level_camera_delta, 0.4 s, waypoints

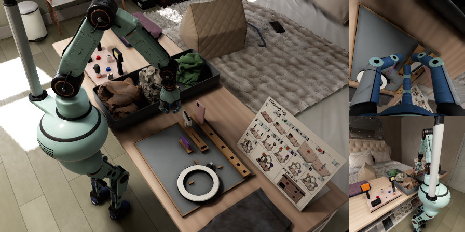R -24 1128 1071, 1 100 2, 85 -2 53, 22, tips 0 -20 147, 16 10 147, -16 9 147. Base. Camera 2098, 0 74 67, 100 1 0

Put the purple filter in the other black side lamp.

R571549398500501498501t500500500i500500500m500500500 B500500500
